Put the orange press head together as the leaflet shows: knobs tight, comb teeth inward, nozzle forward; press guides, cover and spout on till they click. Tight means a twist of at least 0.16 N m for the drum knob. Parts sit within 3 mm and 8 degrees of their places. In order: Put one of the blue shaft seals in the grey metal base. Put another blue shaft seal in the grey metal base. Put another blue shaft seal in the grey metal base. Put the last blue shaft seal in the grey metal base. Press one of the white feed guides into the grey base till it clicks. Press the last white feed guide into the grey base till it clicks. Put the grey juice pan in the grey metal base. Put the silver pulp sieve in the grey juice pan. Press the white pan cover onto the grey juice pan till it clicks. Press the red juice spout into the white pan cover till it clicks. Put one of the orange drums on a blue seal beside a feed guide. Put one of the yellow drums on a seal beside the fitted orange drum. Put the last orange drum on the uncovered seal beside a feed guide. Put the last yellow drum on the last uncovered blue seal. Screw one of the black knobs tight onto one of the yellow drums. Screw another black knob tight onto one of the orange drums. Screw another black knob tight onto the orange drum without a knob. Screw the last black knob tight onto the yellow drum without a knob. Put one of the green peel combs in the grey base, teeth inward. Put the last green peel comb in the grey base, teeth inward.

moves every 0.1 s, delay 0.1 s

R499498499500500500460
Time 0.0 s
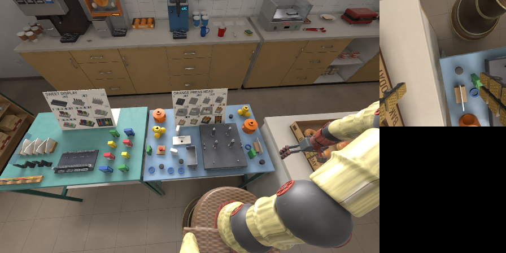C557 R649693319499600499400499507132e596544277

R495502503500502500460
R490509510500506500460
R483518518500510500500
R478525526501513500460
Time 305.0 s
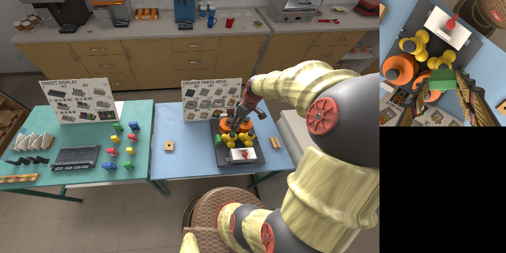C557 R572664355499600500427499431051e557533271

R551498502500473499500
R551499501500473499500
R550501502501473498500
R549507502501474498500
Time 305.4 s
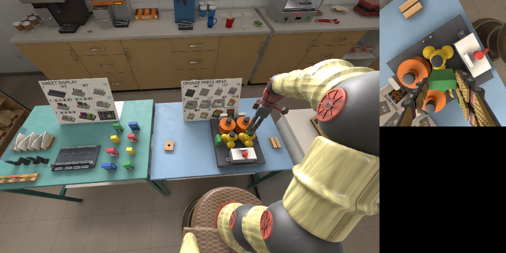C557 R592664355499600500460499408051e563534274

R546517502500475498500
R542529502500478499500
R531540502500483499500
R520545501501489499500
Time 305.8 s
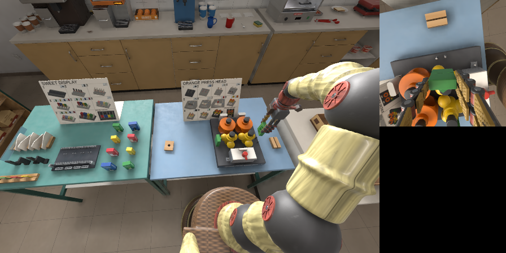C557 R611671356499600500495500400051e573539282

R509540499
R502529499501498499500
R499514499
hold
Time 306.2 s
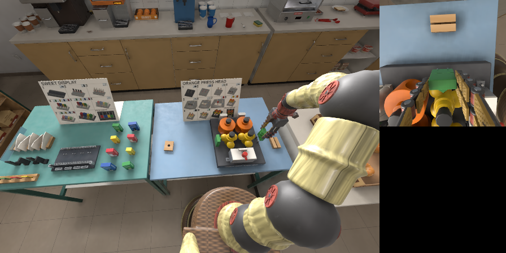C557 R617688356500600500506500400051e579546289

R499498500
hold
hold
hold
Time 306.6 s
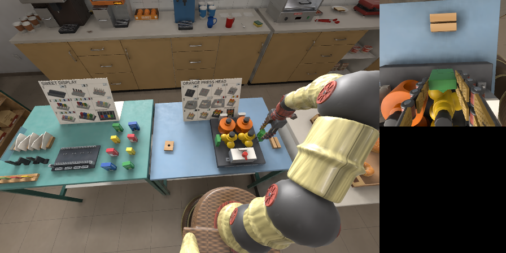C557 R617689356500600500506500400051e579546290

hold
R498498499
hold
hold
hold
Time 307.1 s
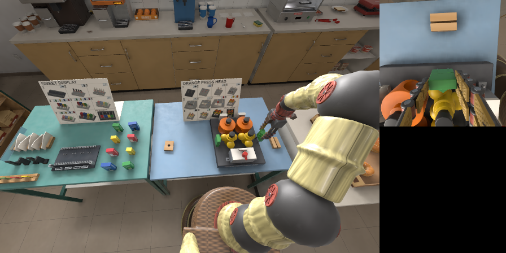C557 R616689356500600500506500400051e579546290

R497504499500501500500
R496509499499502500500
R496510499
R498509499
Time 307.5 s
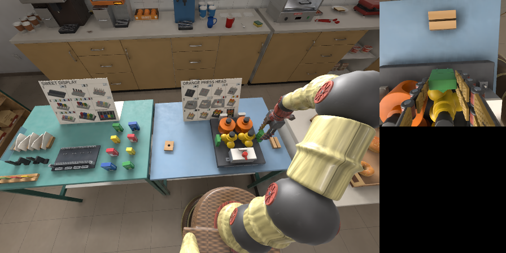C557 R616692356500600499504499400051e579547291

R499511498
R499513499
R499512499
R499510499
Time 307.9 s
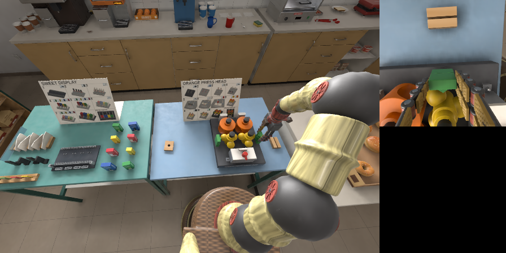C557 R615698356500600499504499400051e581550294

R499505499
hold
hold
R499500499500500500515
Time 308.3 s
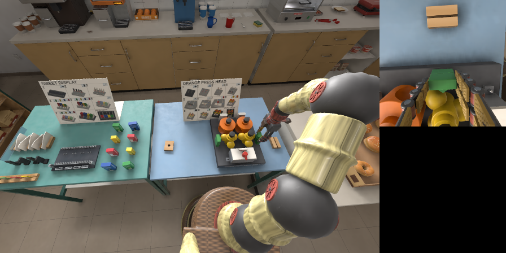C557 R615699357500600499504499400051e582551296

R498499499
hold
hold
hold
R499498499
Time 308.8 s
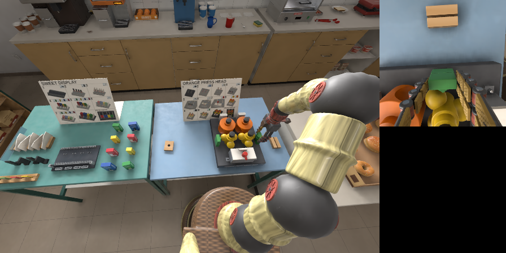C557 R615700356500600499504499400057e581551296

hold
hold
hold
hold
R499487499
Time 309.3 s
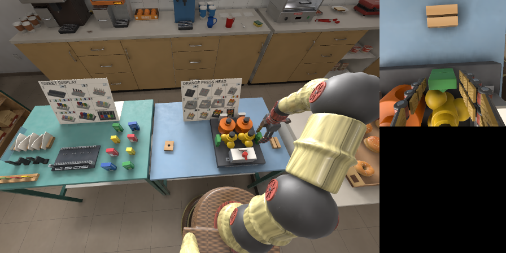C557 R615700356500600499504499400066e581551295

R498475498
R496462494
R493455488500500500540
R491451484500500500540
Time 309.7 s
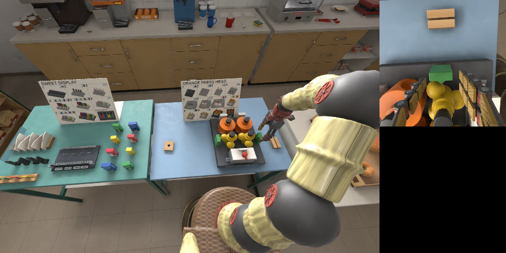C557 R614688355500600500504500400066e578547290

R490452481500500500540
R489453480500500500540
R489455481500500500540
R491463485499500501540
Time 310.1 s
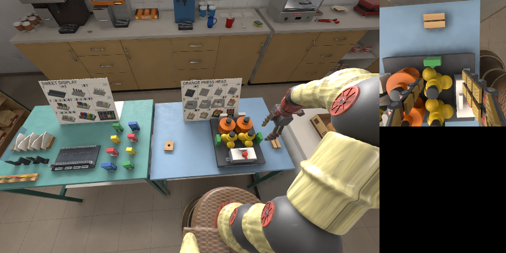C557 R610669348501600501504501400082e570536276

R494474489499500501540
R497486494499500501537
hold
hold
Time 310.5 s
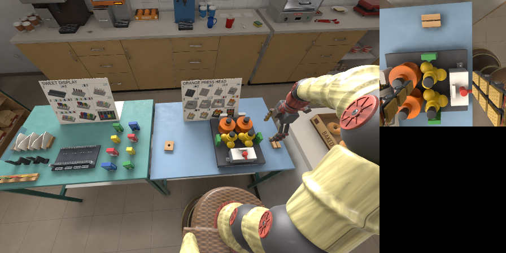C557 R608659344500600500504500400116e566532267

hold
hold
hold
hold
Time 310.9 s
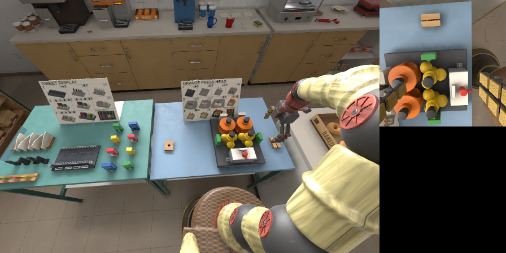C557 R608660344500600500504500400132e566532267

R500499498
hold
hold
hold
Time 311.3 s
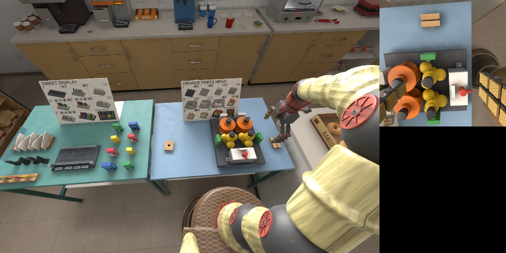C557 R608660344500600500504500400132e566532267

hold
hold
hold
hold
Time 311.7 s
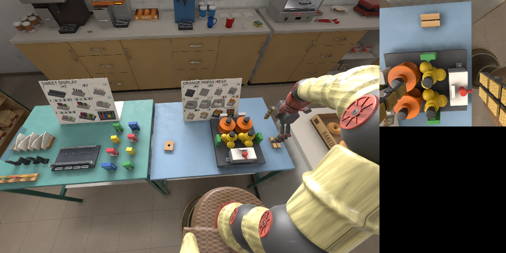C557 R608660344500600500504500400132e566532267

done
